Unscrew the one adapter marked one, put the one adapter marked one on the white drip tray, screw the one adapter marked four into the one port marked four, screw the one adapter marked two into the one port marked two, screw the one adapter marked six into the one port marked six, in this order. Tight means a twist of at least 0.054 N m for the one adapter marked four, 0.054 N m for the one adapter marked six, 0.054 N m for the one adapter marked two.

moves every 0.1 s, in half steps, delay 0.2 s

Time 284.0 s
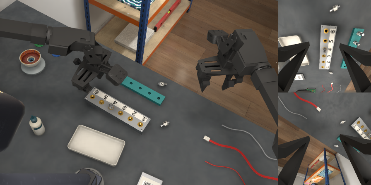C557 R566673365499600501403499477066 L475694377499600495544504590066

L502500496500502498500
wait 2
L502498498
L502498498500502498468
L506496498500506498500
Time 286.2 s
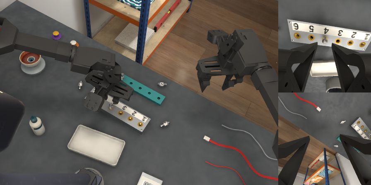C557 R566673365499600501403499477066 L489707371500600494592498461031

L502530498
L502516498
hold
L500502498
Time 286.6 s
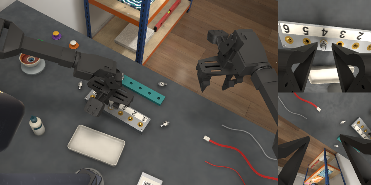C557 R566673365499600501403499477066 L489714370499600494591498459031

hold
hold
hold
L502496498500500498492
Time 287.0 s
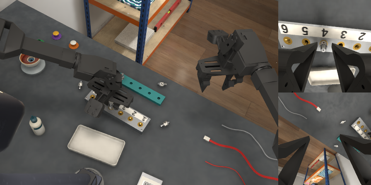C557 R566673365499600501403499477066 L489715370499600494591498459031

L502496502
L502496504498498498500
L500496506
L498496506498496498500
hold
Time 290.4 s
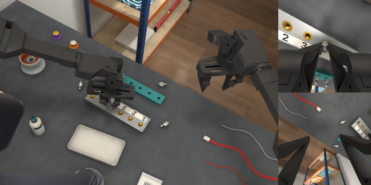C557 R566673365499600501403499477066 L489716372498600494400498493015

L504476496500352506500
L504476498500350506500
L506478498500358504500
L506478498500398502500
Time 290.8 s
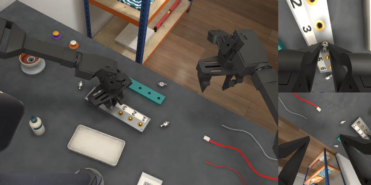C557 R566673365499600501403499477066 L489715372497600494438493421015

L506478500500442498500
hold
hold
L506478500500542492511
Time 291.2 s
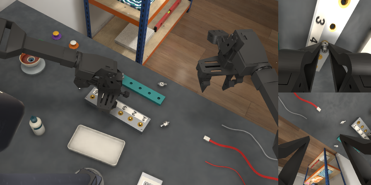C557 R566673365499600501403499477066 L489715371497600493488493401015

L506478500499590488500
L506478500499630486500
L506478502499644486500
L506478502499646486500
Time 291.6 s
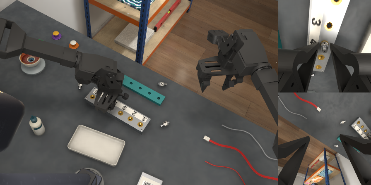C557 R566673365499600501403499477066 L489715371497600493463493408026

L508478500497648486500
L508478500497648486500
L510478499497648484500
L510480499497648484500
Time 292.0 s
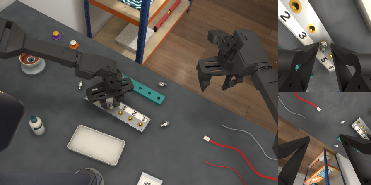C557 R566673365499600501403499477066 L488715371497600493411494455026

L510480499497646484500
L510480499497646484500
L510478499497646484500
L510478497499648484500
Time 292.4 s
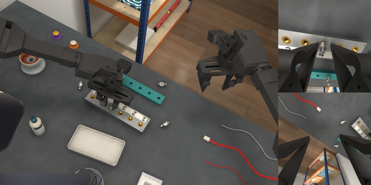C557 R566673365499600501403499477066 L488715371497600493411500545026

L510478497499648484500
L510478497499648484500
L510478499497648484500
L510478499497648484500
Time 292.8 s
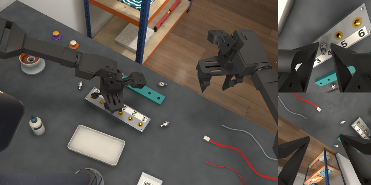C557 R566673365499600501403499477066 L488715371497600494472505596026

L510480499497648484500
L510480499497648484500
L512480499497648484496
L512480499497648484500
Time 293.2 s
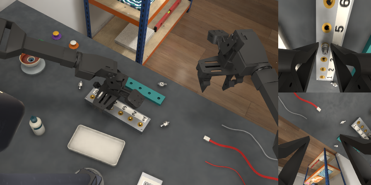C557 R566673365499600501403499477066 L488715371497600494552507585026

L510480499497646484500
L510480499497646484500
L510480499497646484500
L510480499497648484500
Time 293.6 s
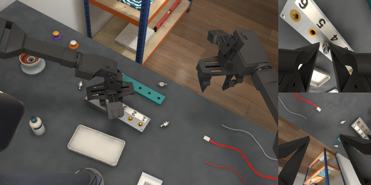C557 R566673365499600501403499477066 L488715371497600494598505518022

L510480499497648484500
L510480499497646484500
L510480499497640484489
L510480499497602486500
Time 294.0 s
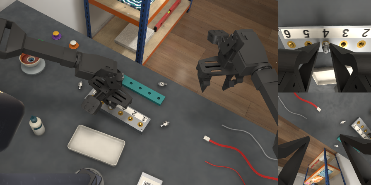C557 R566673365499600501403499477066 L488715371497600493580499440022

L510480499499552490500
L508480502502478494500
L508480500502418498500
L508480500502376502500
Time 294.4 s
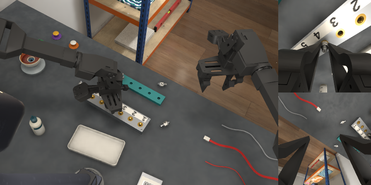C557 R566673365499600501403499477066 L488715371497600493539495408015

L508480502502358504490
L506480502504354504500
L506480502504352504500
L504480504504352504504
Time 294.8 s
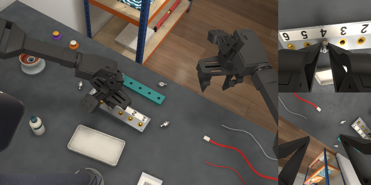C557 R566673365499600501403499477066 L489715371497600493587499450014

L504480504504352506500
L502480504502352506500
L502480504502352506500
L500480504502352506500
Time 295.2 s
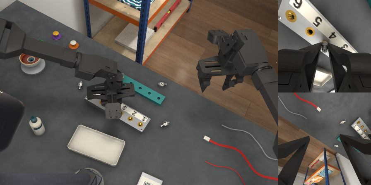C557 R566673365499600501403499477066 L489715371498600493598503521014

L500480502502352508500
L498480502502352508500
L498480500502352508500
L498480500500352508500
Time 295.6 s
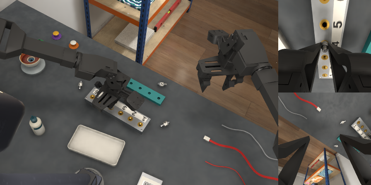C557 R566673365499600501403499477066 L490715371499600494541506591014

L498480498500352508500
L498480498500350508500
L500480498500350508500
L500480496500352508500
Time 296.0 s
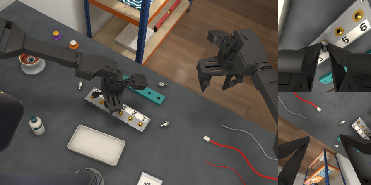C557 R566673365499600501403499477066 L490715371499600494460505592014

L500478496500352508500
L502478494500352508500
L502478494500352508500
L504478494500352506500
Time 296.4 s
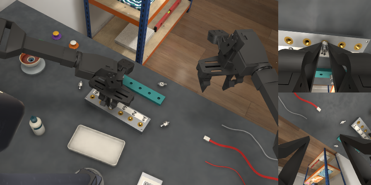C557 R566673365499600501403499477066 L489715372498600494405500531014

L504478494500354506500
L506478494500354506500
L506478494500354504500
L508478494500352504500
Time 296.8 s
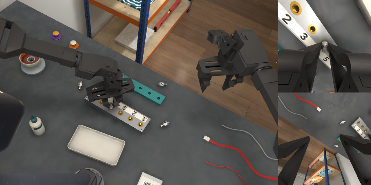C557 R566673365499600501403499477066 L489715372497600494413495451014

L508478496502360504500
L508478496502398500500
L508478498500442498500
hold
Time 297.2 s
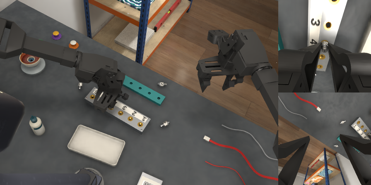C557 R566673365499600501403499477066 L489715371497600493475493403014

hold
L508478498499544490512
L508478498499590488500
L510480497497630486500
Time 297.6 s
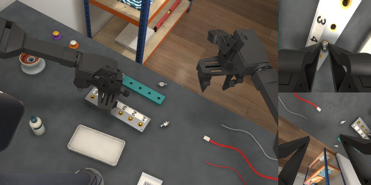C557 R566673365499600501403499477066 L488715371497600493491493401014

L510480497497644484500
L510480497497648484500
L510480499497648484500
L510480499499648484500
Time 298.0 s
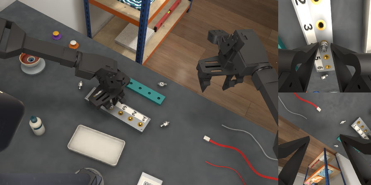C557 R566673365499600501403499477066 L489715371497600493430493429026

L510480499499648484500
L508480500499648484500
L508480498499648484500
L508480498499648484500
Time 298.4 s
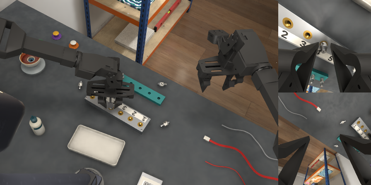C557 R566673365499600501403499477066 L489715371497600493400497504026

L508480498499650486500
L508480498499650486500
L508478500499648486500
L508478500497648486500
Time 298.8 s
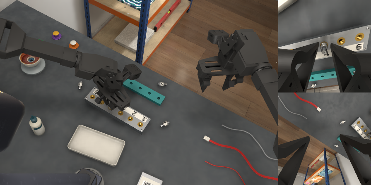C557 R566673365499600501403499477066 L489715371497600494435503576026

L508478500497648484500
L508478500497648484500
L508478500497648484500
L508480502499648484500
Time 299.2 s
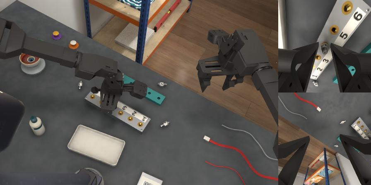C557 R566673365499600501403499477066 L489715371497600494513507599026

L510480499499648484496
L510480499499646484500
L508480500497648484500
L508480498497648484500
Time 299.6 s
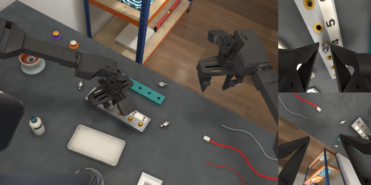C557 R566673365499600501403499477066 L489715371497600494582506557022

L508480498497648484500
L508480500497648484500
L508480500499648484500
L508480500499648484500
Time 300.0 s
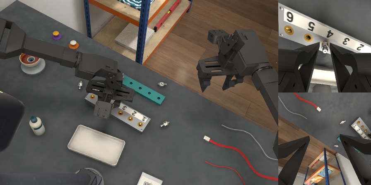C557 R566673365499600501403499477066 L489715371497600493597501477022

L508480500499640484489
L508480500499604488500
L508480500500554492500
L508480500500480496494
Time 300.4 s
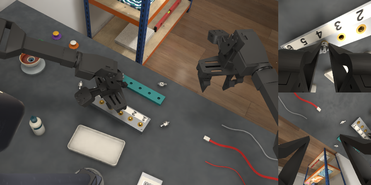C557 R566673365499600501403499477066 L489715371497600493551496414014

L508480500500418500500
L508480500502376502500
L508480500502358504504
L508480500502352504500
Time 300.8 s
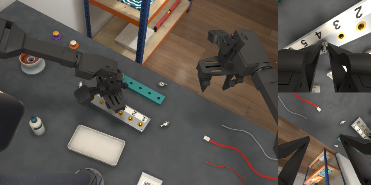C557 R566673365499600501403499477066 L489715371497600493560496420014

L508480500502352504500
L506478500502352504500
L506478500502352506500
L506478500502352506500
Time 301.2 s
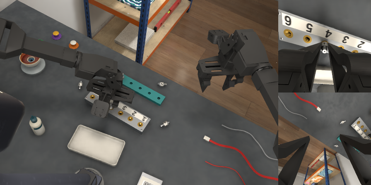C557 R566673365499600501403499477066 L489715371498600493599502489014

L504478500502352506500
L504480500502352506500
L504480500502352506500
L504480500502352506500
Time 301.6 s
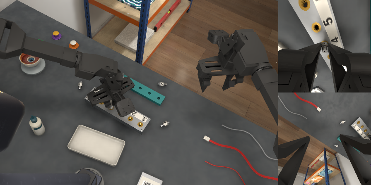C557 R566673365499600501403499477066 L489715371498600493575506566014

L502480498502352506500
L502480498502352506500
L502480498502352506500
L502480498502352506500
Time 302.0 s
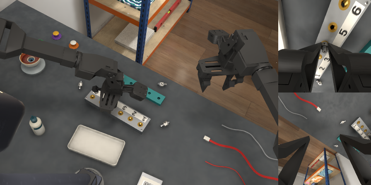C557 R566673365499600501403499477066 L489715371498600494501506600014

L504480498500352506500
L504480496500352506500
L504480496500352506500
L504482496500352506500
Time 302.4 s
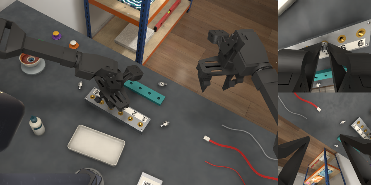C557 R566673365499600501403499477066 L489715371498600494427503568014

L504480496500352506500
L504480496500352506500
L504480496500352506500
L504480496500352506500
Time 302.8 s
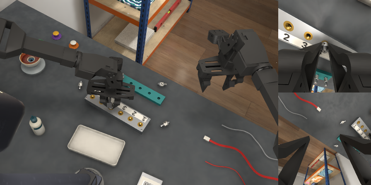C557 R566673365499600501403499477066 L489715371498600494400497491014

L504480496500352506500
L504480496502352506500
L504480496502360504500
L506482496502398502500
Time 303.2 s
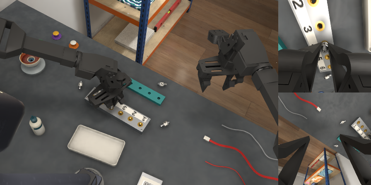C557 R566673365499600501403499477066 L489715371497600493440493421014

hold
L506482496500478496500
hold
hold
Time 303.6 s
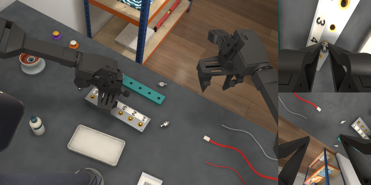C557 R566673365498600501403499477066 L489715371497600493489493401014

L506482498500546492512
L506482498499592488500
L506482498497630486500
L506482498497642486500
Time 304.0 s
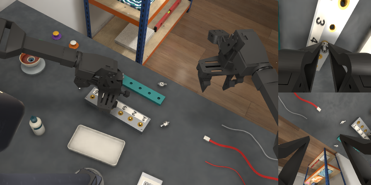C557 R566673365498600501403499477066 L489715371497600493480493402019

L506482498497646486500
L506482500499648486500
L508482498499648486500
L508480498499648486500
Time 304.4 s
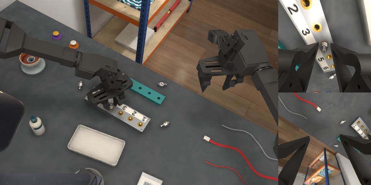C557 R566673365498600501403499477066 L489715371497600493416494445026

L508480498499648486500
L508480498497650486500
L508482498497650486500
L508482498497650486500
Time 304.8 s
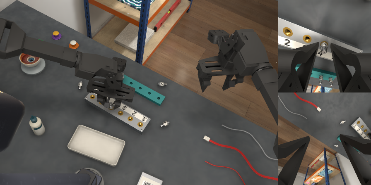C557 R566673365498600501403499477066 L489715371497600494403499525026

L510482497499648484500
L510482499499648484500
L508482500499648484500
L506482500499648486500
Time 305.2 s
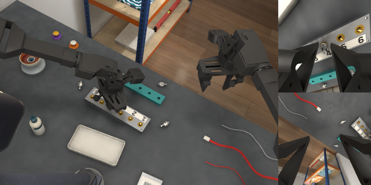C557 R566673365498600501403499477066 L489715371497600493453504588026

L506482500499648486500
L506482500499648486500
L506482500497648486500
L506482500497650486496
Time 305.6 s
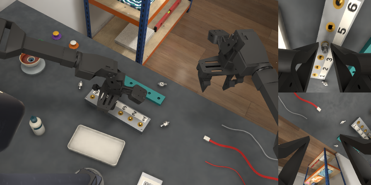C557 R566673365498600501403499477066 L489715371498600494534507594026

L508482500497650486500
L508482500497648486500
L508482500497646486500
L508482500497648484500
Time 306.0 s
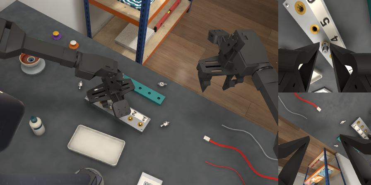C557 R566673365498600501403499477066 L489715371497600494593505537022

L506482500497648484500
L506480500497648484500
L504480500499646484500
L504480500499640486489
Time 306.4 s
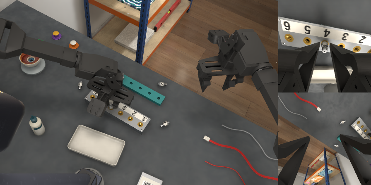C557 R566673365498600501403499477066 L489715371498600493590499457022

L504480500499604488500
L506480500500554492500
L506480498500480496500
L506480498500418500494
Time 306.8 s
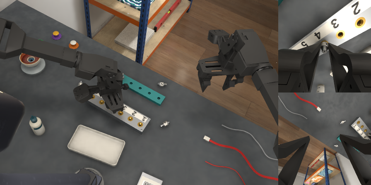C557 R566673365498600501403499477066 L489715371497600494540495409015

L506480498502376502500
L508480498502358504500
L506480498502352504504
L506480498502352504500
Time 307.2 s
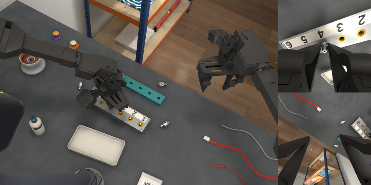C557 R566673365498600501403499477066 L489715371498600493574497433014

L506480500502352504500
L506480500502352506500
L506480500502352506500
L504480500502352506500
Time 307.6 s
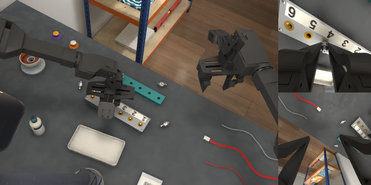C557 R566673365498600501403499477066 L489715371498600493600503509014

L504480500502352506500
L504480500502352506500
L504480500502352506500
L504480500502352506500
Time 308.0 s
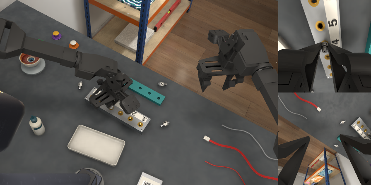C557 R566673365498600501403499477066 L489715371498600494560506580014

L504480500502352506500
L504480500502352506500
L504480498500352506500
L504480498500352506500
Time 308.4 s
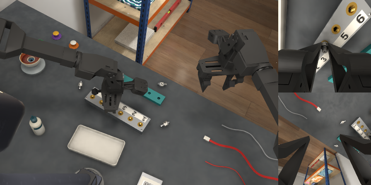C557 R566673365498600501403499477066 L489715371498600494481506598014

L504480496500352506500
L504480496500352506500
L504480496500352506500
L504480494500352506500
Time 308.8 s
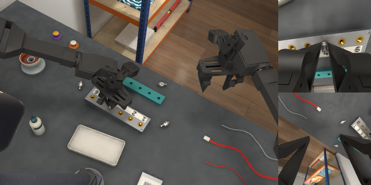C557 R566673365498600501403499477066 L489715371498600494414501552014

L504480494500352506500
L506480494500352506500
L506480494500352506500
L508480496500352506500
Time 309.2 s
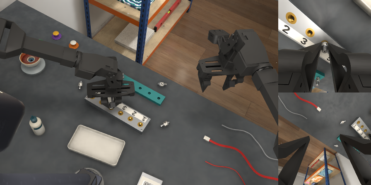C557 R566673365498600501403499477066 L489715371498600494404496472014

L508480496500352504500
L508480496500360504500
L508480496500398502500
hold
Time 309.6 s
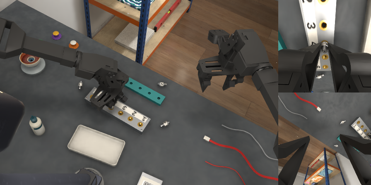C557 R566673365498600501403499477066 L489715371497600494457493410014

L508480496500478496500
hold
hold
L508480498500544492512
